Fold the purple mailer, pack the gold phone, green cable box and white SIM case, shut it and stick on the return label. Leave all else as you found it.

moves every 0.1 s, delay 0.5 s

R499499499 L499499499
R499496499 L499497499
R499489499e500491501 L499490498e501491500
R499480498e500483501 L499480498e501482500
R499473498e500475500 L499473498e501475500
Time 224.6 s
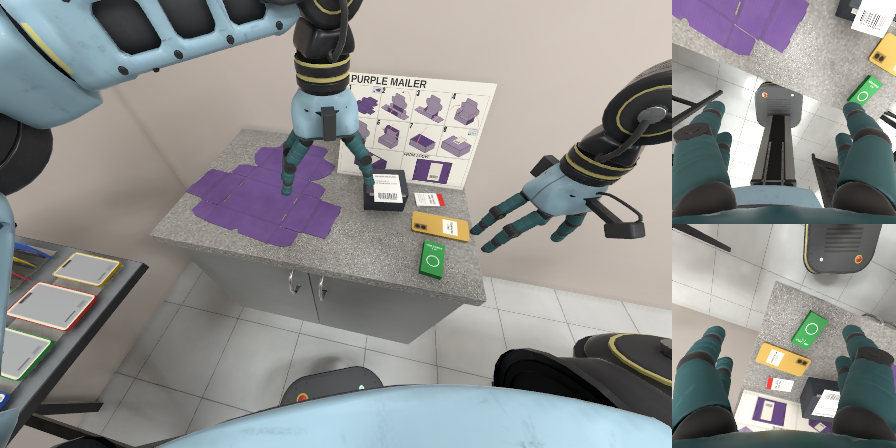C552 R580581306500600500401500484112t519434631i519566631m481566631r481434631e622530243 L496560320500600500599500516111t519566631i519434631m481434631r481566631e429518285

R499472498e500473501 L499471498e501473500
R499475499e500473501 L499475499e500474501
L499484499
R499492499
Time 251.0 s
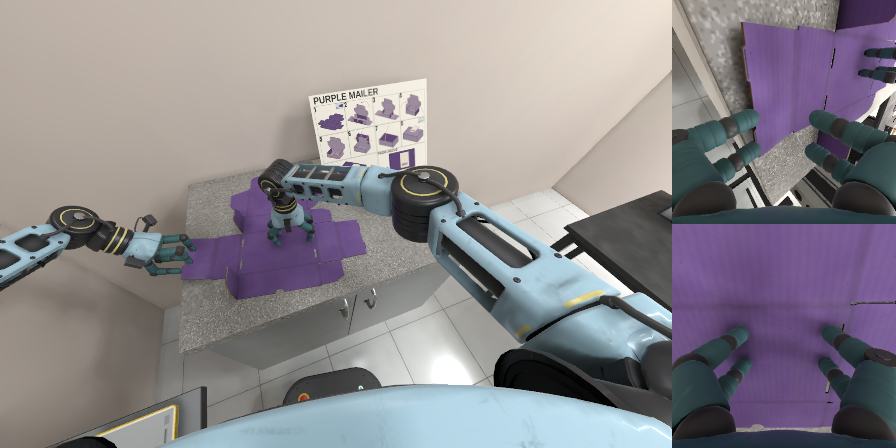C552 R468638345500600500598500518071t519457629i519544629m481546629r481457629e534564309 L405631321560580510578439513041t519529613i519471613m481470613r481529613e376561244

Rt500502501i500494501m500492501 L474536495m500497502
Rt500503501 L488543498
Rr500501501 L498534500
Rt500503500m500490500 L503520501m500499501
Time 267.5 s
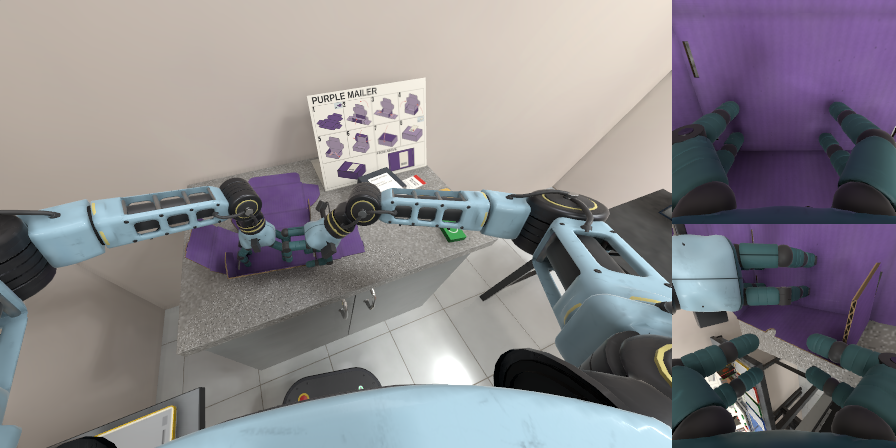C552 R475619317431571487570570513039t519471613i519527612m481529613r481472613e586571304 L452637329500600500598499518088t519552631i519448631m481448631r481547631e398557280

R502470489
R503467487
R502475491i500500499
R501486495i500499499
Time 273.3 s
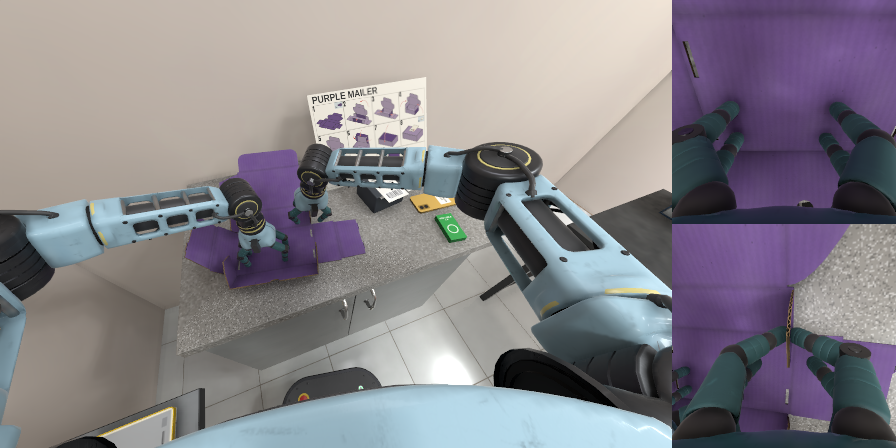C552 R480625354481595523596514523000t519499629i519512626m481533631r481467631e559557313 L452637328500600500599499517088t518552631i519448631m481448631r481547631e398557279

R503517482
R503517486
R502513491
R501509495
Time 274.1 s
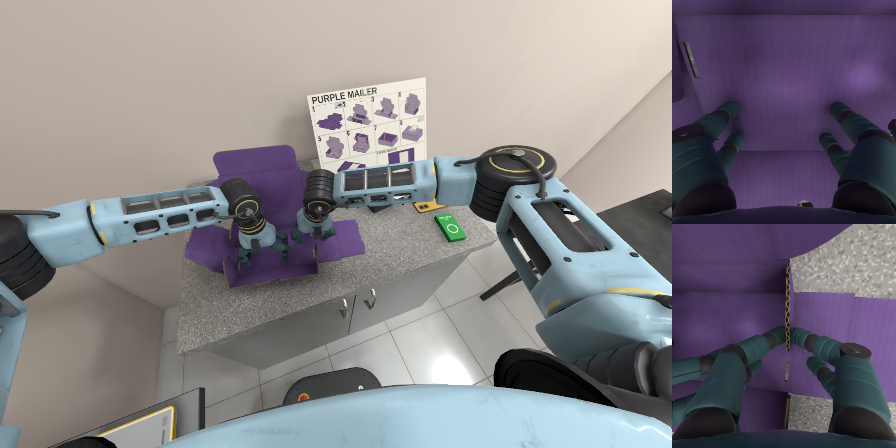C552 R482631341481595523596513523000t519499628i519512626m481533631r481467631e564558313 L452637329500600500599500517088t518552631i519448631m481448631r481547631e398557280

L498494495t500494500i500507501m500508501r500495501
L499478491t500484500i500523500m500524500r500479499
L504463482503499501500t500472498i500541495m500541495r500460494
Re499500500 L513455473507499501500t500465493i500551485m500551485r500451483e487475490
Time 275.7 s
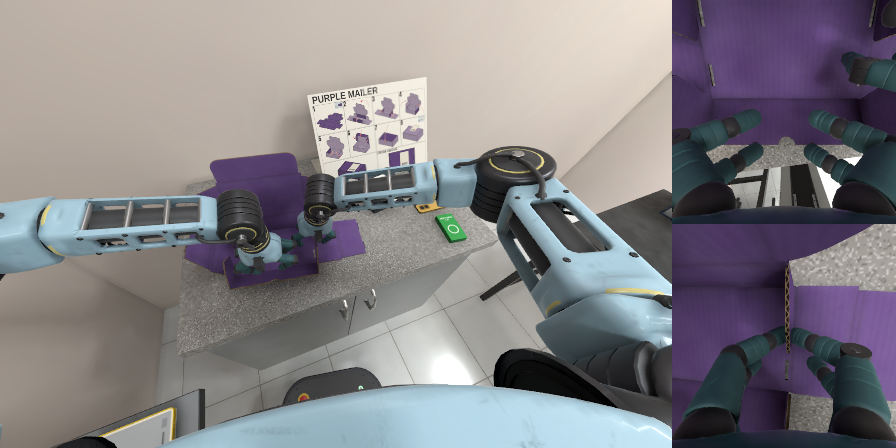C552 R482632340481596523596513523000t519499628i519512626m481533631r481467631e565559312 L460624314498599514598500518040t519529613i519472613m481472613r481528612e394549276

R500500499 L500499499
hold
L501499498
R500502498499500500500 L504499494502500500500
L510499486504500501500
R500503498 L522500472509500502500
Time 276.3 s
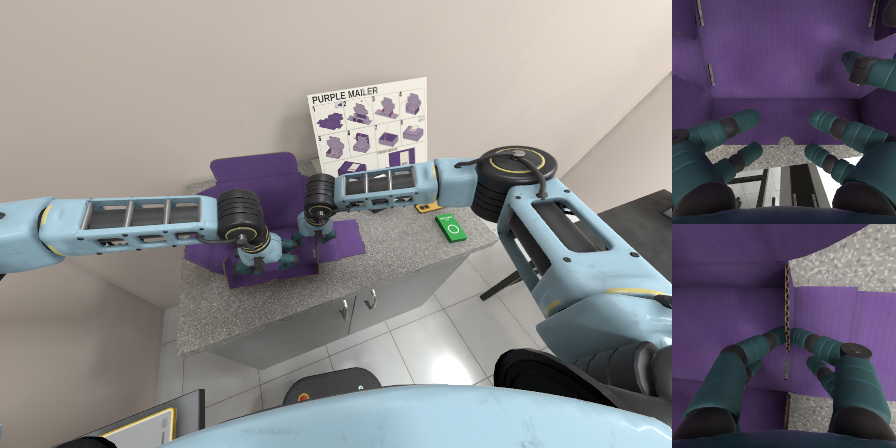C552 R483632340481595523596513523000t519499628i519512626m481533631r481467631e565558312 L460624314498599514598500518040t519529613i519472613m481471613r481528613e394549276

R500502498499500500500 L532505461513500503500
R501502498 L535515459515500503500
L531526465513500502500
L520537479509500501500
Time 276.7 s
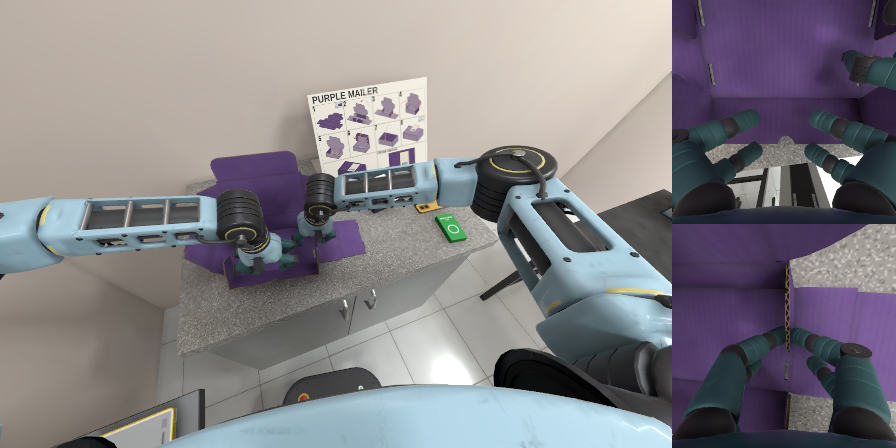C552 R482631340481595523596513523000t519499628i519512626m481533631r481467631e565558312 L460624313498599515598500518040t519529613i519472613m481471613r481528613e394549276

L510540490
L504530497
L501516501
L498505511
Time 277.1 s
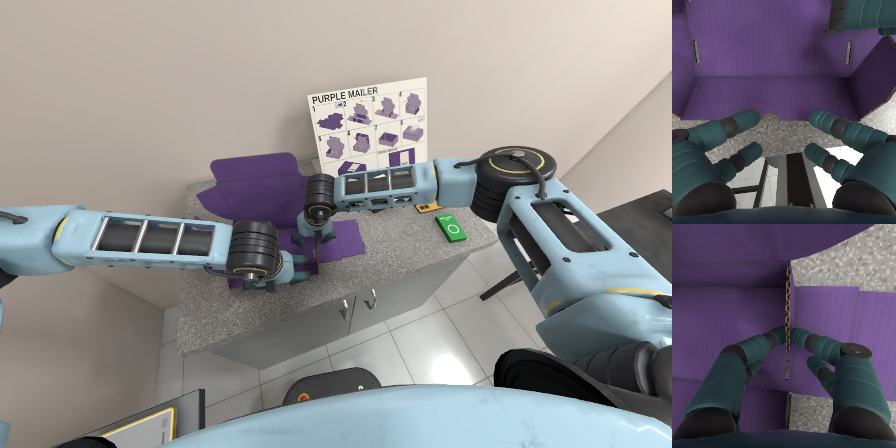C552 R482632340481596523596513523000t519499628i519512626m481533631r481467631e565559312 L468625304495596526598501518040t519529613i519472613m481471613r481528613e399550280

L497498520
L496491525e496488499
L495486525
L495486526
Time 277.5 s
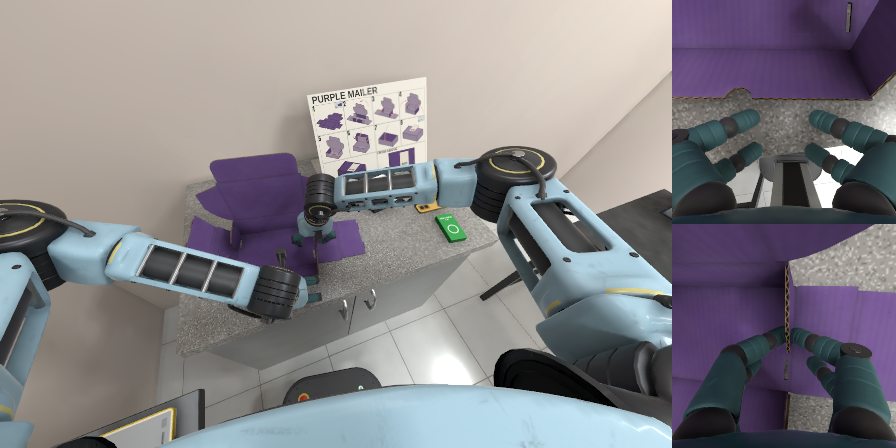C552 R482632340481596523596513523000t519499628i519512626m481533631r481467631e565559312 L473636299493594534598500518041t519529613i519472613m481471613r481528613e405558284

L495488526
L495491525t500501501
L496494521
hold
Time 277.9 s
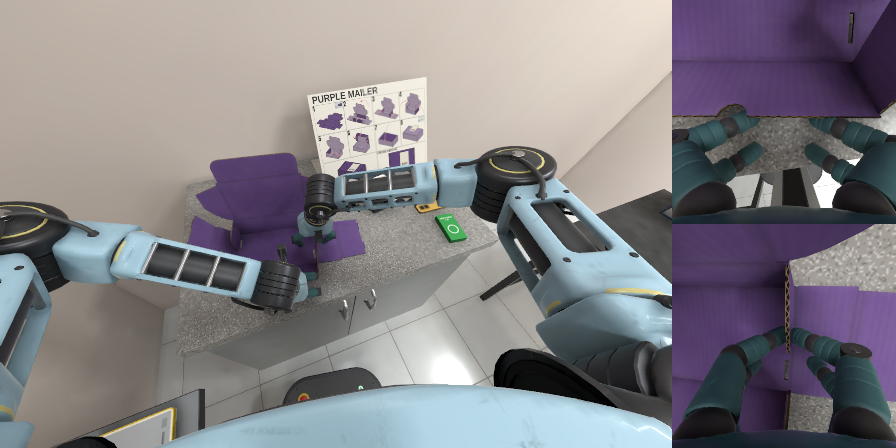C552 R482632340481596523596513523000t519499628i519512626m481533631r481467631e565559312 L472637304494594534598500518040t519528612i519472613m481471613r481528613e405557284

L499498507
hold
hold
hold
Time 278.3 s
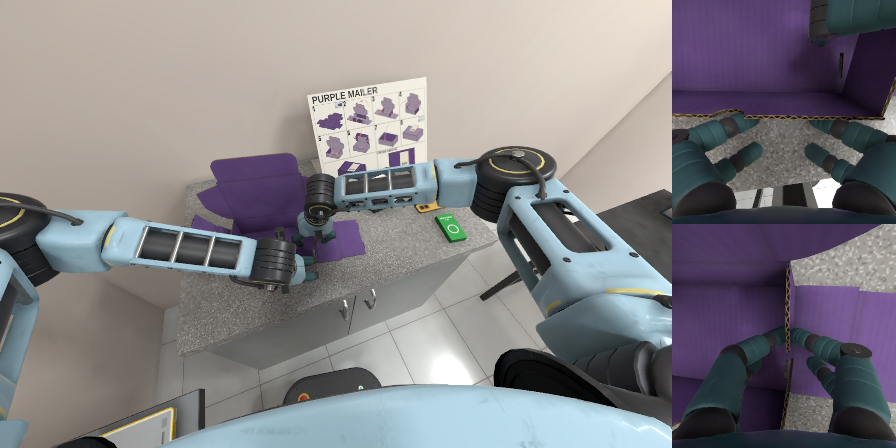C552 R482632340481596523596513523000t519499628i519512626m481533631r481467631e565559312 L471633312494594534598500518040t519528613i519472613m481471613r481528613e404554283

R499500498
R499499499 Lt500502501
hold
R500499499
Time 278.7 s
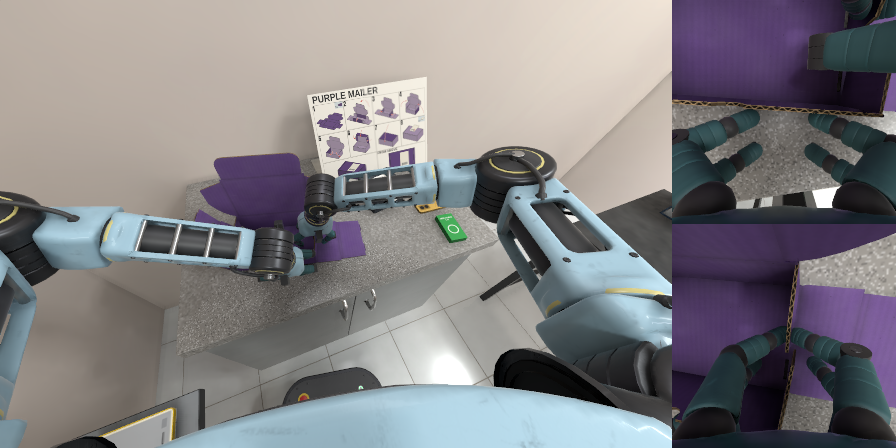C552 R483632340482596523596513523000t519499628i519512626m481533631r481467631e565559312 L470632315494594534598500518040t519528613i519472613m481471613r481528613e404553283

hold
Lt500503501
hold
hold
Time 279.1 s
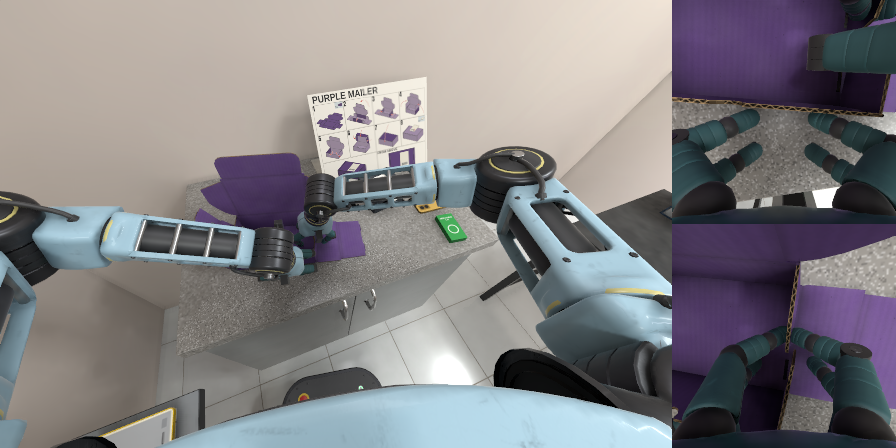C552 R482632340482596523596513523000t519499628i519512626m481533631r481467631e565559312 L470632316494594534598500518040t519528613i519472613m481471613r481528613e403553283

Rm500489500r500511500
Rm500485498r500516498 Lt500502500
Rm500483496r500517496
Rm500483495r500517495
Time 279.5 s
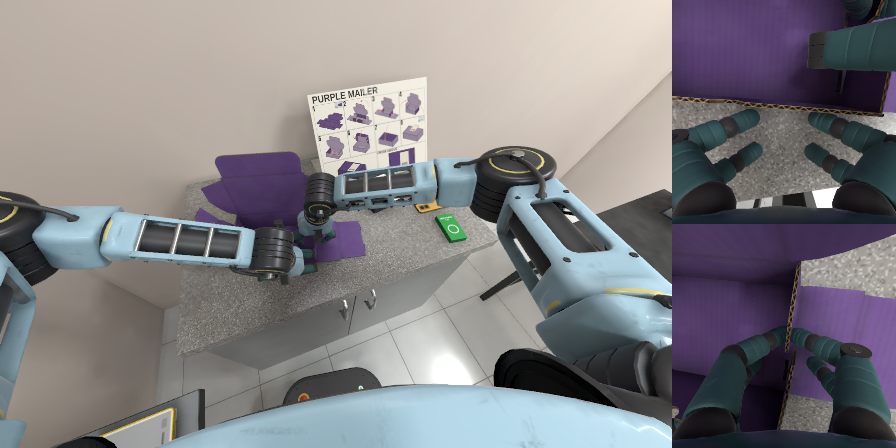C552 R482632340482596523596513523000t519499628i519512626m481533631r481467631e565559312 L470632316494594534598500518040t519528613i519472613m481471613r481528613e403553283

Rm500484494r500516494
Rm500485493r500515493
Rm500485492r500515492
Rm500486492r500514492 Lt500503501
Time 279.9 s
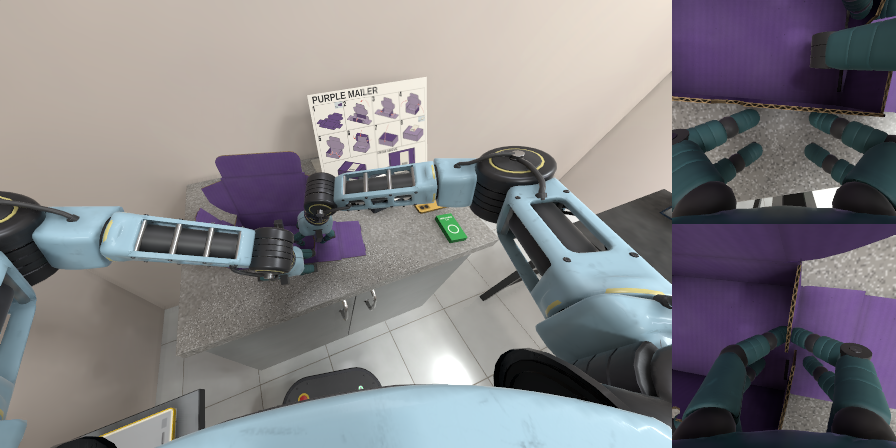C552 R482632340482596523597513523000t519499628i519512626m481526631r481474631e565559312 L470632316494594534598500518041t519529613i519472613m481471613r481528613e404553283

Rm500486491r500514491
hold
hold
L500493483500503500500
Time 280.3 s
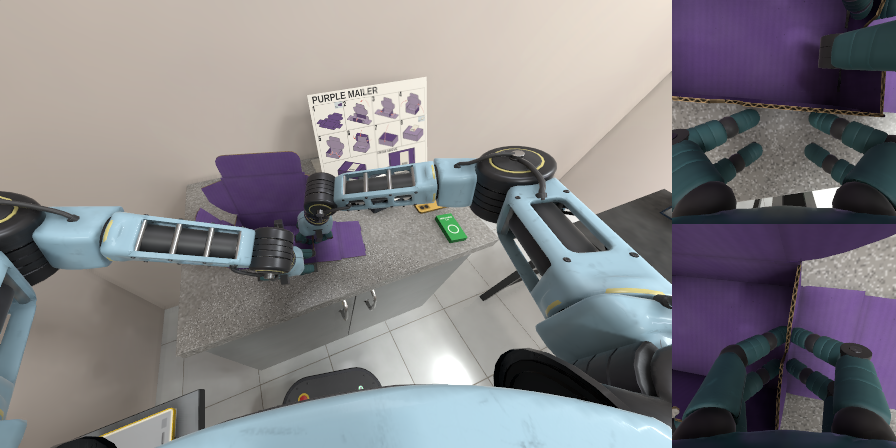C552 R482632340482596523596513523000t519499628i519512626m481510626r481491626e565559312 L470632316494594534598500518040t519528613i519472613m481471613r481528613e403553283

R500501498 L497486469500506498500
R500501498 L480481462498508493500
L460481466497508488500t500500499
L443483473495508483500
L435485478495507480500t500499500
L432485482495506478500
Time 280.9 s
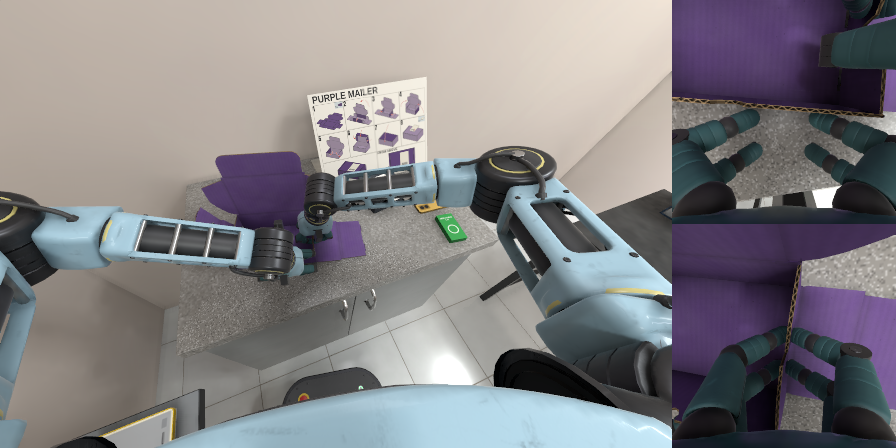C552 R482632340482596522596513523000t519499628i519512626m481507624r481493624e565559312 L470632315494594534599500517041t519529613i519472613m481471613r481528613e403553283

L432486484495505477500
L431487488494505476500
L430490492494505475500
L429494499493504473500
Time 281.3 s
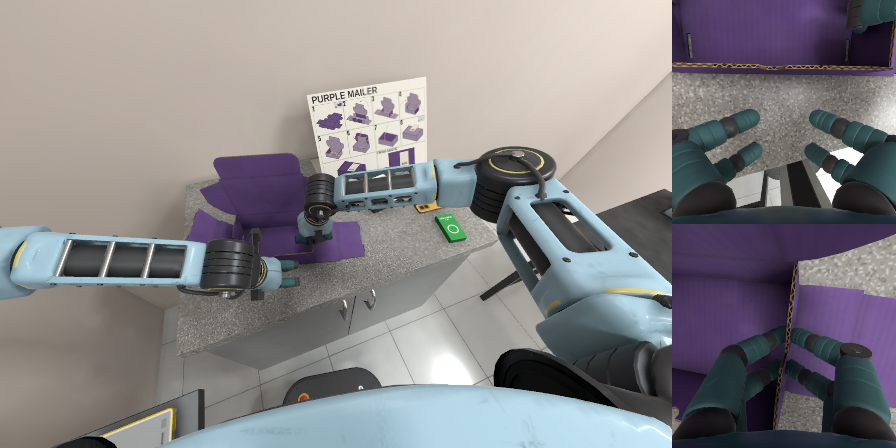C552 R482632340481596522596513523000t519499628i519512626m481507624r481493624e564559312 L463627305504595532599492510041t519529613i519472613m481471613r481528613e386550267

L429499506492503470500
L432504516491503468500
L438507528491502468500e499498548
L455508544495501474500e504499570
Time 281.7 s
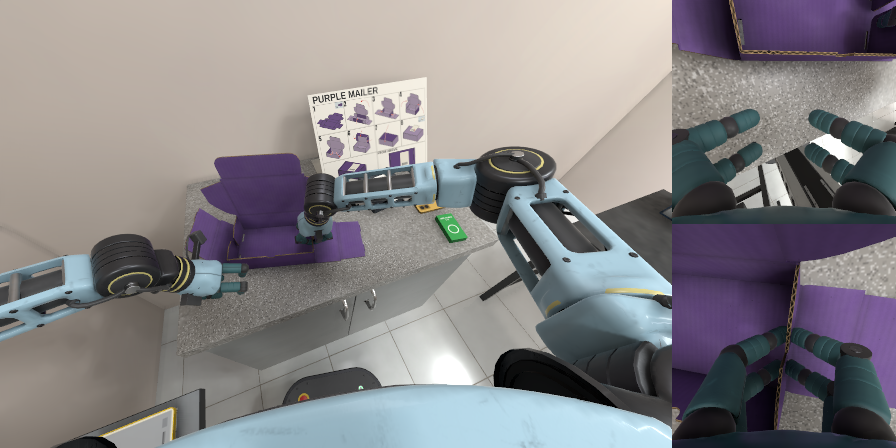C552 R483632340482596522596513523000t519499628i519512626m481507624r481493624e565559312 L439622299531592524594467504040t519528613i519472613m481471613r481528613e372552231

L473508557498500480500e512502579
L489508563501500486500
L498509559502500490500
L503506542502499494500
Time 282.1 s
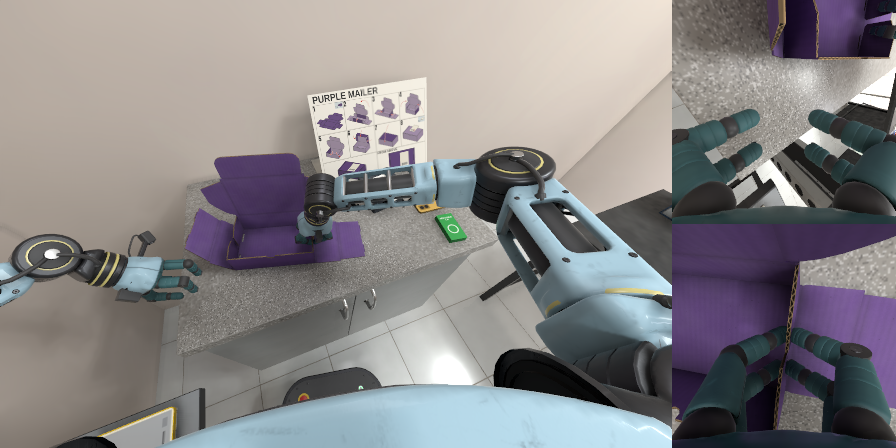C552 R482632340481596522596513523000t519499628i519512626m481507624r481493624e565559313 L417622300559580513580440504040t519528613i519472613m481471613r481528613e372554221

L504504523
hold
hold
hold
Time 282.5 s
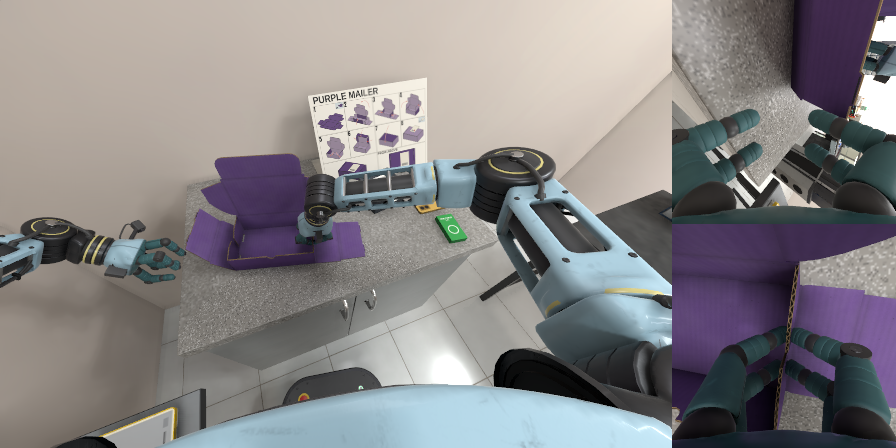C552 R483632340482596523596513523000t519499628i519512626m481507624r481493624e565559312 L406624313577563508563423507040t519528613i519472613m481471613r481528613e375555244

hold
L501499499
hold
L501498498
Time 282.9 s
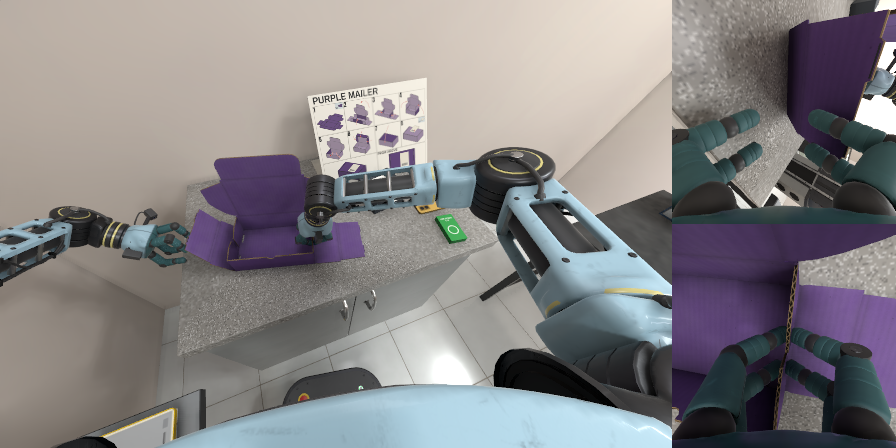C552 R483633340482596523596513523000t519499628i519512626m481507624r481493624e565559312 L406627326582557509557418506040t519528613i519472613m481471613r481528613e380559255

L502498497
hold
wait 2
R501501499505500501500 L516499501
R501501499509500501500 L530499503500501500500
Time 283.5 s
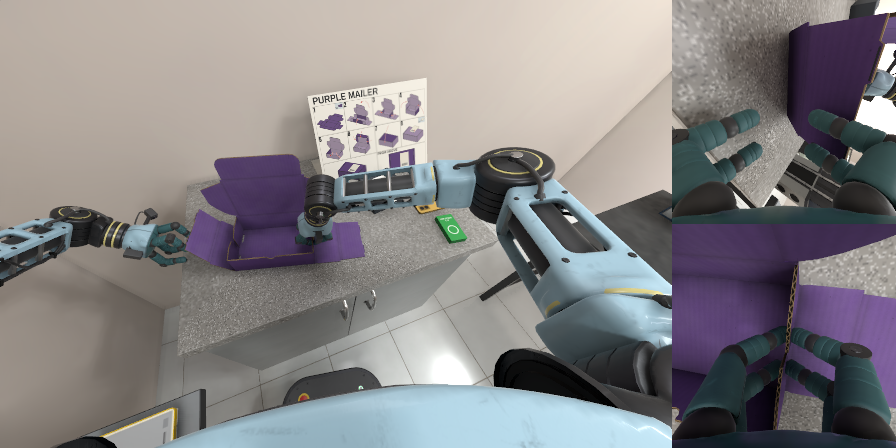C552 R483633340482596522596513523000t519499628i519512626m481507624r481493624e565559312 L406627326581557509557418506040t519528613i519472613m481471613r481528613e380559255

L540494504500501501500
R501501499505500501500 L542489504500500502500
L541486504500500504500
L539488503500500505500e500486503
L537492503502500506500
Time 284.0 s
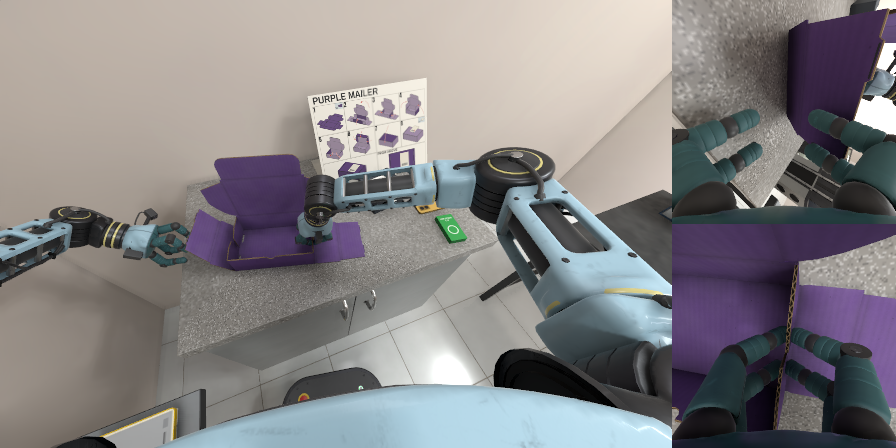C552 R483633340481595523596513523000t519499628i519512626m481507624r481493624e565559312 L407626326581557509557418506040t519528613i519472613m481471613r481528613e379558255

L534497503504500508500t500501499
L529500503505499512500
L524503503506499515500
L518505502507498518500r500502501
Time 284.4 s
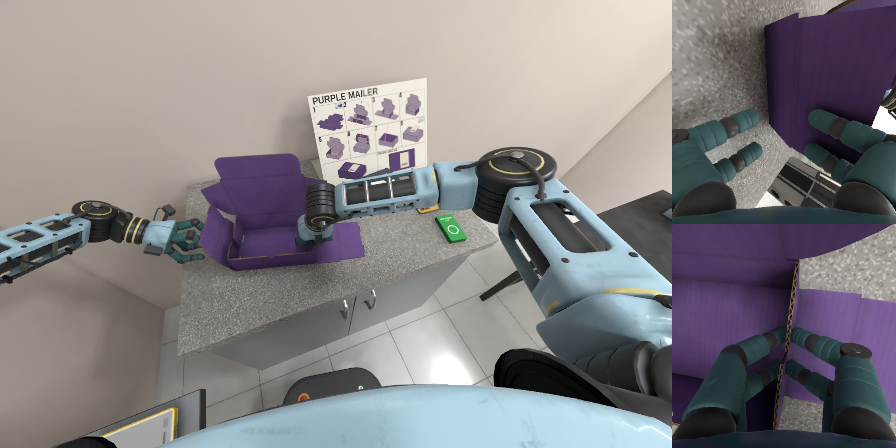C552 R482633340481593530596512524000t519499628i519512626m481507624r481493624e566559312 L419624327580559509559419506040t519528613i519472613m481471613r481528613e379556254

L513507502508498521500e500488499
L508507501509497522500e500490499
L506507501509497523500r500504503e501492501
L504508501508496523500e503489504
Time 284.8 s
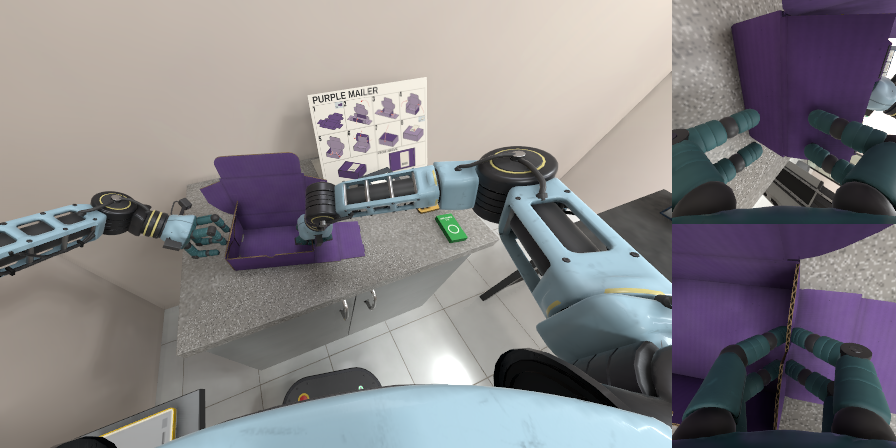C552 R482632340480593530596513524000t519499628i519512626m481507624r481493624e566559312 L430622329575566510566425504040t519528613i519472613m481471613r481527612e379552255

L504508500507495523500e505489508
L504508500507494524500e506489510
L503508499506494524500e508492514
L502509501506494524500e511496519
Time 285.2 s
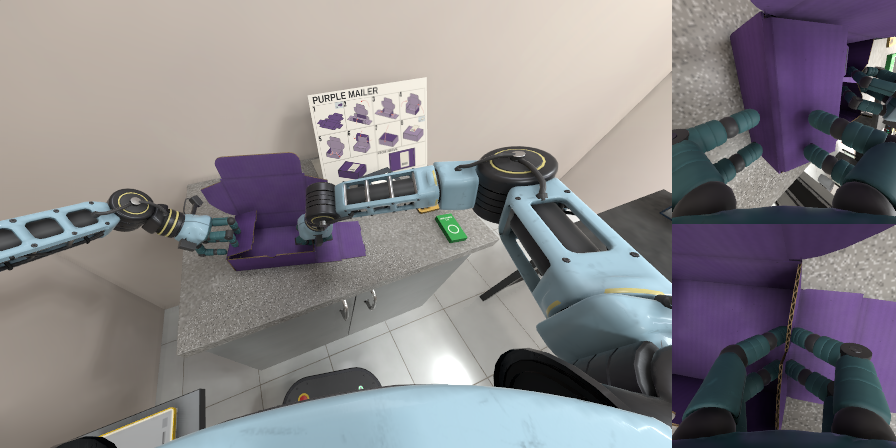C552 R482632340480593530596513524000t519499628i519512626m481507624r481493624e566559312 L434624329562577516578437501040t519528612i519472613m481471613r481527611e379548255

L501510502506493524500e512500521
L501511504506493523500e514504524
L500510506506492522500r500500499e515509524
L500507505505494516500e511510518
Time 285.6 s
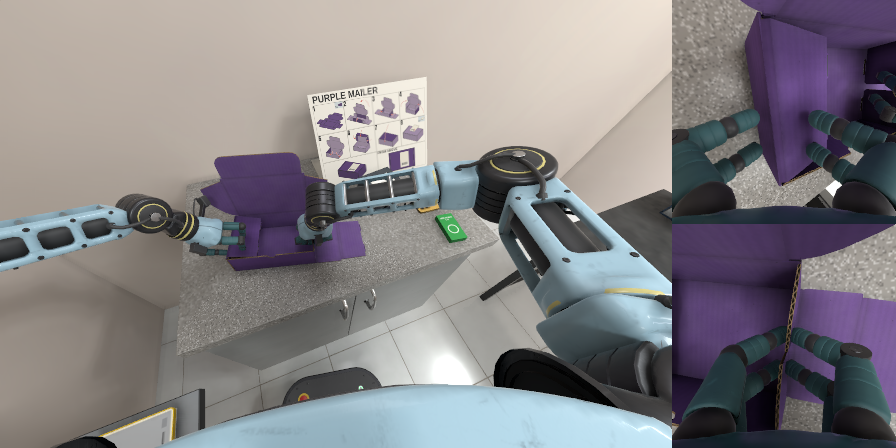C552 R482632340480593530596513524000t519499628i519512626m481507624r481493624e566559312 L434628330537589526592462501040t519528612i519472613m481471613r481530614e380544256

Lr500499499e507507511
hold
L500501500
hold
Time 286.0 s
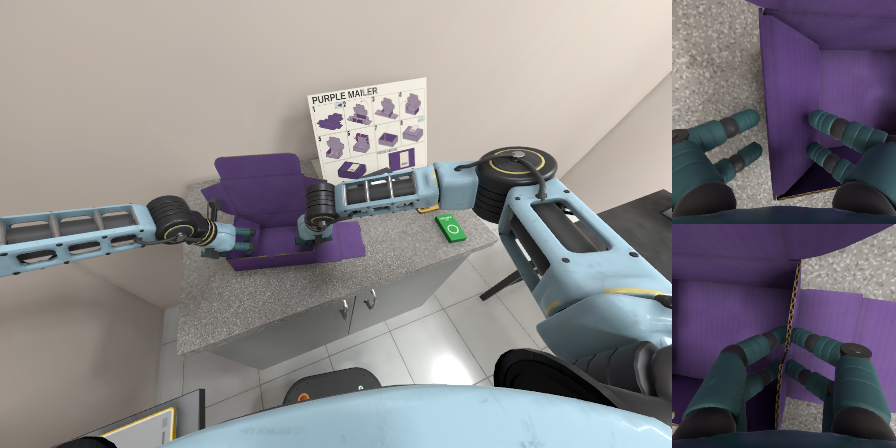C552 R482632340480593530596513524000t519499628i519512626m481507624r481493624e565559312 L434631330511594533599486506040t519528612i519472613m481471613r481530614e383544262

hold
L498502502503500501500t500497497i500502497m500503497
L496504503506500501500e496510495
L494506504509500501500i500502497e494512493
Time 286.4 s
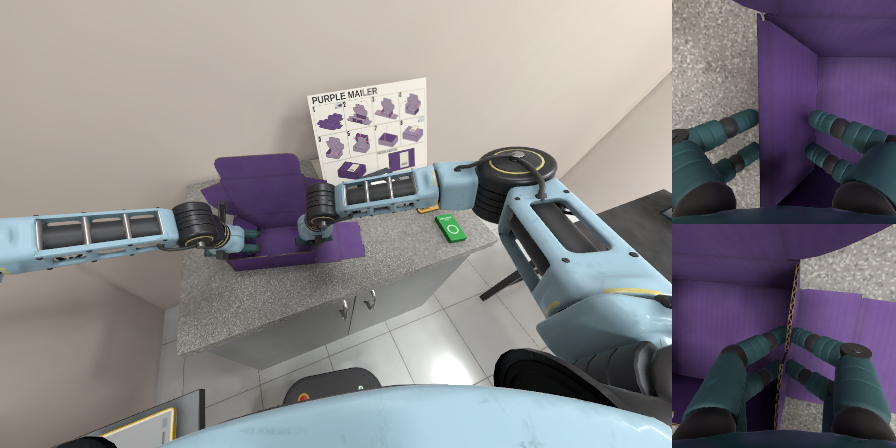C552 R482633340480593530596513524000t519499628i519512626m481507624r481493624e565559312 L434633332497593537599499510040t519528612i519472613m481471613r481529613e385546266

L493506505510500501500t500496499i500503498m500503498e494514492
L492506506510500501500t500496500i500504499m500503499e494513493
L492507505509500501500t500495500i500504499m500504499e496511495
R501500499 L494505504507500501500t500495499i500504499m500504499e497507497
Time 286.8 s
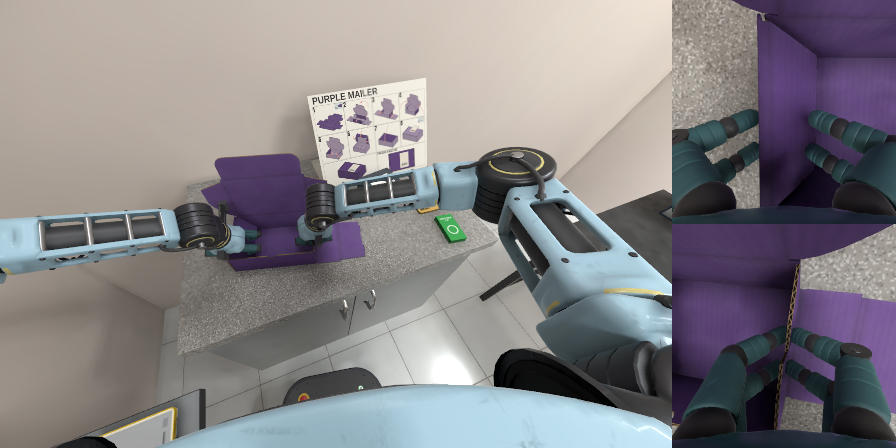C552 R482633340480593530596513524000t519499628i519512626m481507624r481493624e565559312 L434634332496593538599500510039t519528612i519472613m481472613r481529613e385547266

Lt500495499i500506499m500506499e499504499
L499500500t500495500i500505500m500505500
Lt500501500i500505500m500505500
L500498499i500505500m500505500
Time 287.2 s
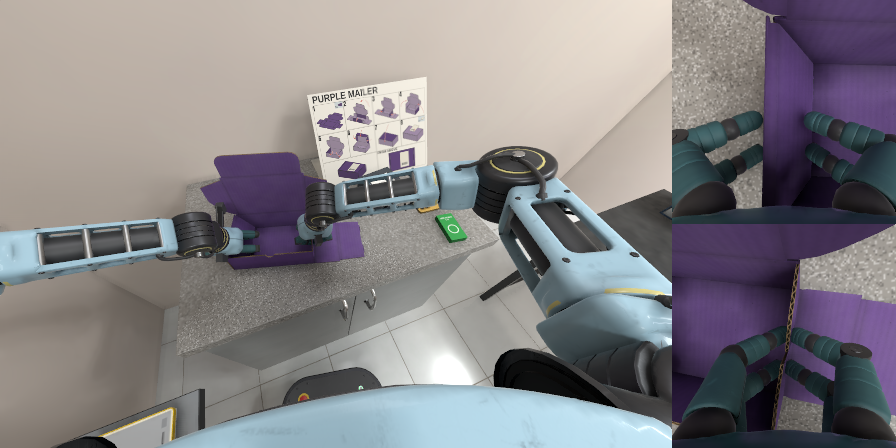C552 R482632340480593530596513524000t519499628i519512626m481507624r481493624e566559312 L432634334495589546599500510031t519523609i519475610m481475610r481529613e384550264

Li500505500m500505500
L501498499i500505500m500500499
Lt500496498i500504497m500504497r500493498
L501497500t500490494i500511491m500512491r500482492
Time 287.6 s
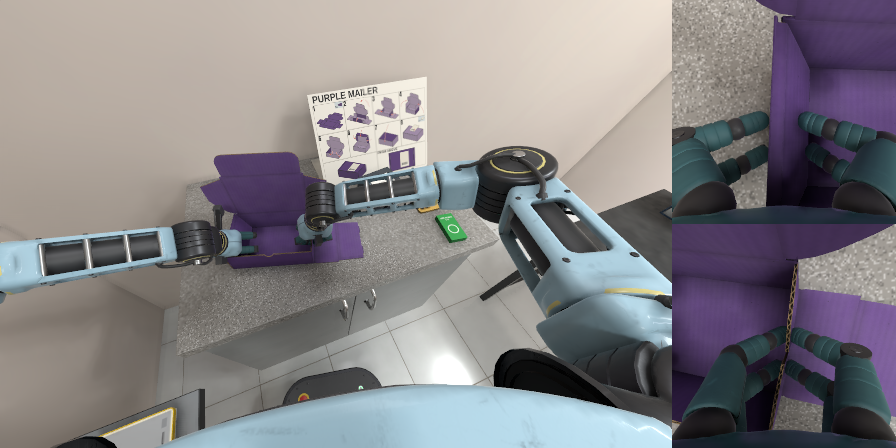C552 R482632340480593530596513524000t519499628i519512626m481507624r481493624e566559312 L430636335495586551599500510022t519519609i519480609m481480609r481529613e383551263

Lt500485489i500518483m500519484r500474483
Li500517484m500518484r500477484
Lt500489492i500516486m500517486r500481487
L502499499i500513489m500514489r500487492
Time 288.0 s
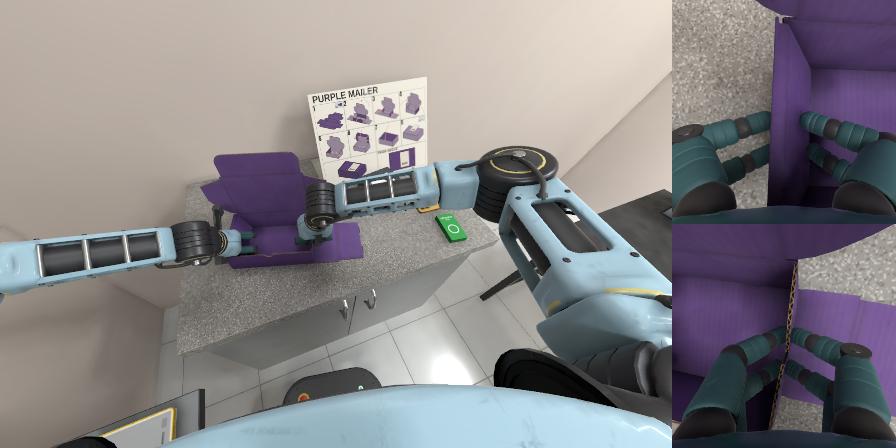C552 R482632340480593530596513524000t519499628i519512626m481507624r481493624e566559312 L430635335495586551599500511019t519520609i519485610m481484610r481529613e383551262

Lt500486491i500514492m500515492r500494495
hold
hold
L500504502499497504500
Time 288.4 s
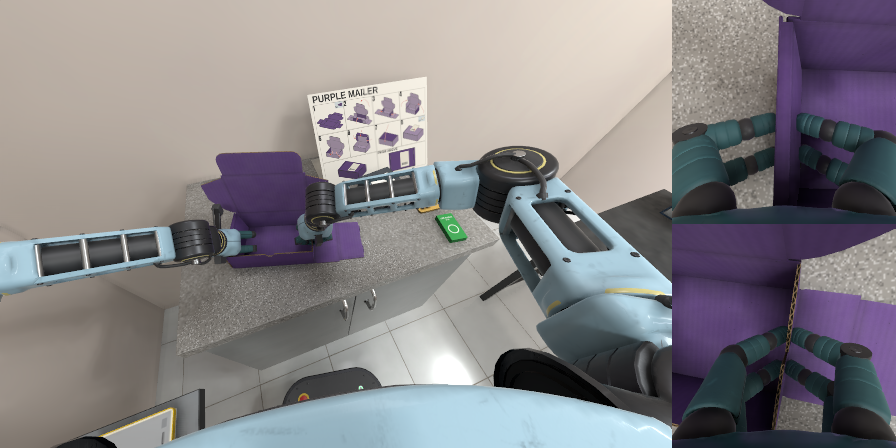C552 R482632340480593530596513524000t519499628i519512626m481507624r481493624e566559312 L430635335495586552599500510008t519514606i519490605m481490605r481517609e383551262

L500508505499494508500t500489492i500511492m500511492r500496497
L500512505499494508500t500491495i500507496m500507496r500501500
L500512504499495506500t500493496i500505497m500505497r500504502
L500515502t500494497i500503498m500504498r500506503
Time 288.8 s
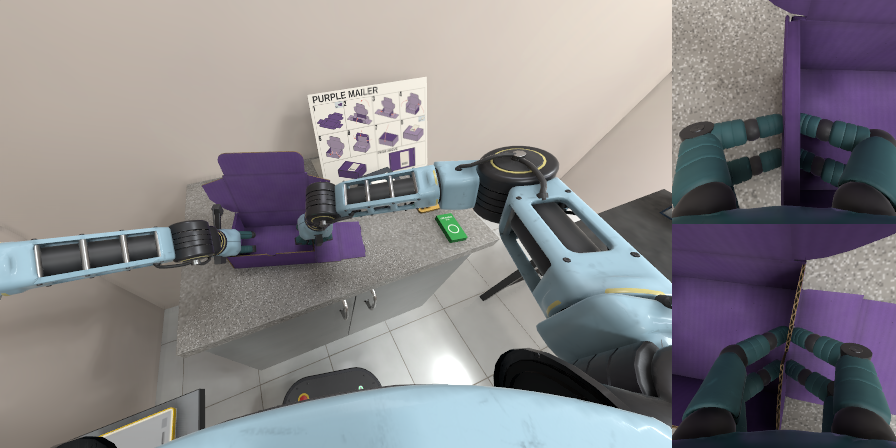C552 R482632340480593530596513524000t519500628i519513626m481507624r481493624e566559312 L430635335495585552600500510002t519513606i519494604m481493604r481513606e383551262

L500518502t500495499m500504498r500502500
L499517502t500496500i500503499m500503499r500501499
L499514501t500497501i500503500m500503499r500500499
Li500502500m500503499r500502500
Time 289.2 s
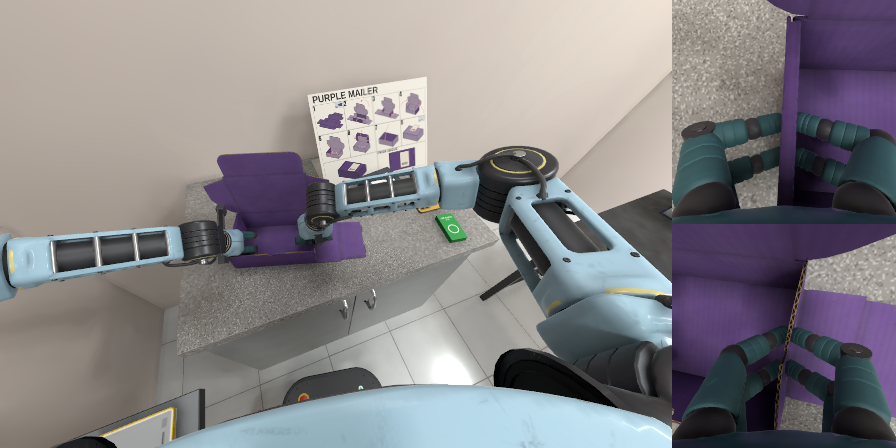C552 R482632340481593530596512524000t519500628i519513626m481507624r481493624e566559312 L430636336488585551599506513003t519513607i519494606m481494606r481514607e385552265

Lm500503499
Lt500498500m500503499
Li500502499
Lm500503499r500501500
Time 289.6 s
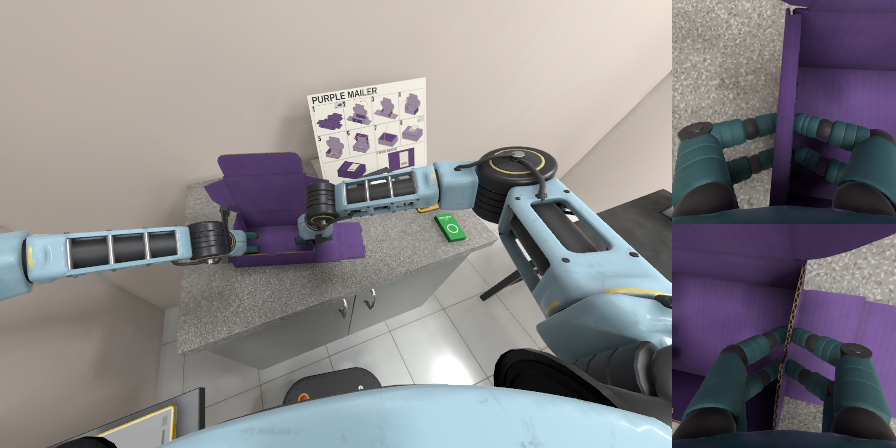C552 R482632341480593530596513523000t519500628i519513626m481507624r481493624e565559313 L429638337485585550599509514004t519513606i519492606m481492607r481518608e386553269

hold
Rt499503497i500496498m500500499r500501499 Lt500497499i500504498m500505497r500499499
Rt499483501i500506500m500513503r500487503 Lt500493496i500510493m500511492r500491495
Rt499484499i500490493m500497496r500503496 Lt500488492i500516486m500517485r500484489
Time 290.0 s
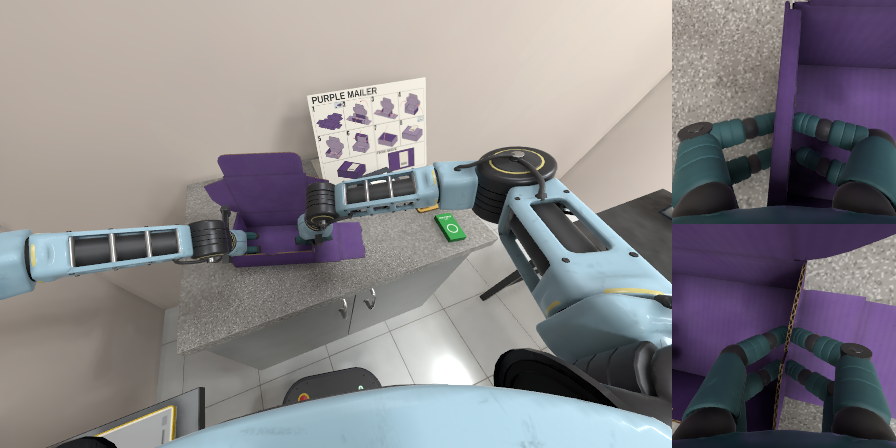C552 R482632341480593530596513523000t519500628i519513626m481507624r481493624e565559313 L429639337485586549599508514005t519513607i519492607m481491607r481519608e386553269

Rt500492498i500485491m500490493r500510493 Lt500487491i500517485m500518484r500485489
R500498500499501500500t500500496i500485491m500486491r500514491 Li500516485r500491494
R503486493496505500500t500477498i500524497m500524495r500475495 L500508500503500501500
R507472486492509500500t500485487i500528494m500526489r500473489 L501506498
R515461483486510503500t500486487i500526493m500525487r500475487 L502504497503501501500t500488492
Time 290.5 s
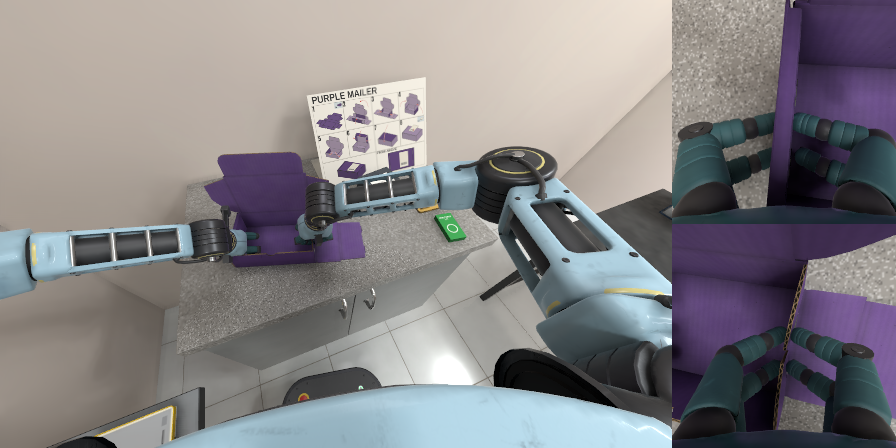C552 R482632341480593530596513524006t519492628i519514625m481512625r481489625e565559313 L429639337485586548599509515004t519512607i519492607m481492607r481516605e386553269

R523459484482507506500t500497490i500510494m500509494r500491493 L502502496503502500500
R535466488480503512500t500500496m500500499r500500499
R545476492481500518500r500498502
R556492497484498523500t500501499
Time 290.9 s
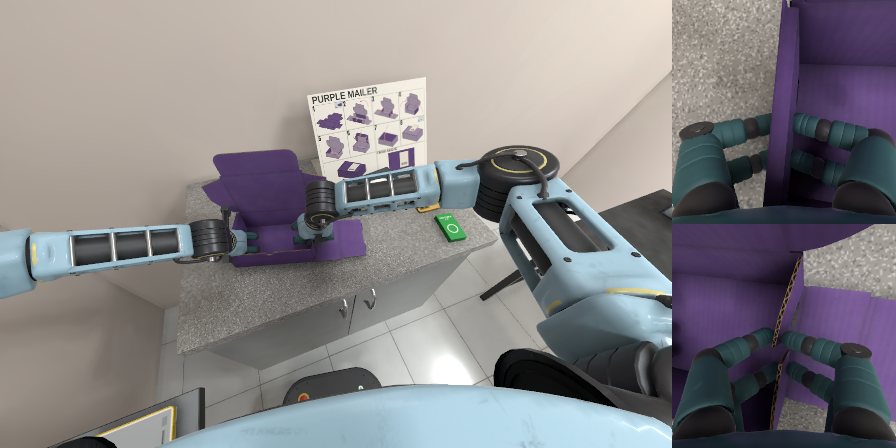C552 R483630339481594529597513521020t519477626i519513619m481515620r481485620e565558313 L429639337485586548599509514002t519512606i519493607m481493607r481512603e387553269

R563505500486497527500m500501501
R564513503489498528500
R559516504491499526500
R543512503495500518500 L500503498
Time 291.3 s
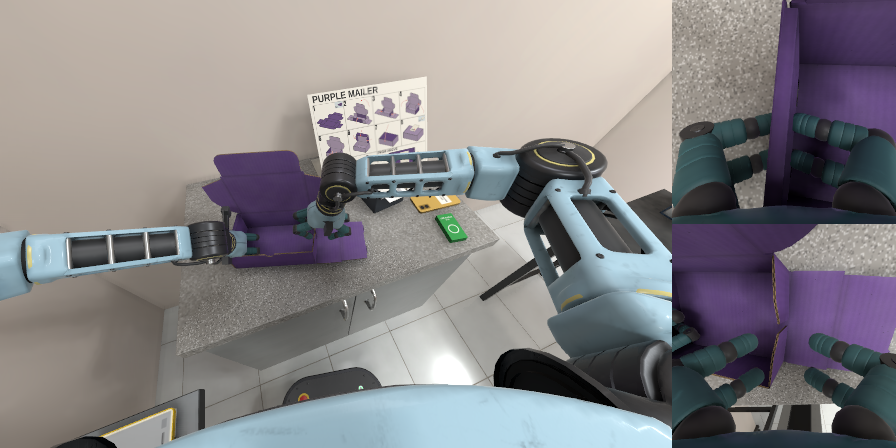C552 R490618334475596513597524511042t519471614i519529613m481528612r481472612e576554310 L430638336486586549599509512003t519512606i519493607m481493607r481512603e387552267

R524507502
R510502501499500504500
hold
hold
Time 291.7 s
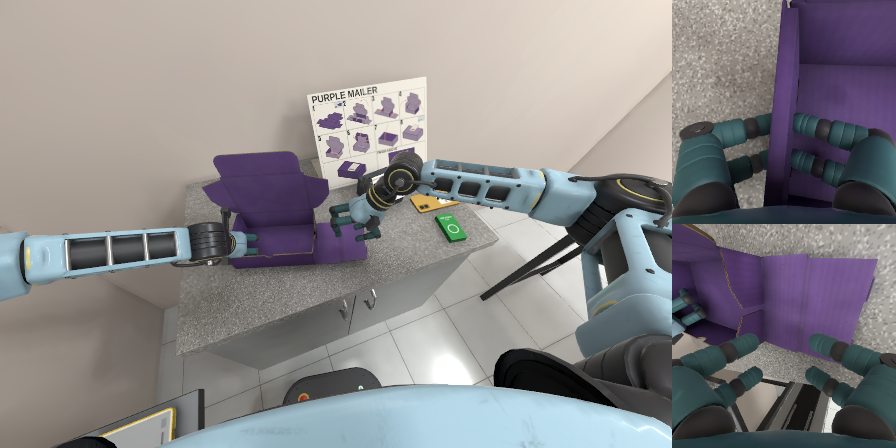C552 R508619333449586498586551508041t519471613i519529613m481529613r481471613e599560298 L430638336486586549599509512003t519512606i519493607m481493607r481512603e386552267

hold
R498500498 L499503499502499495500
R497500498500499500500 L499502499503499490500
L498502498503499486500
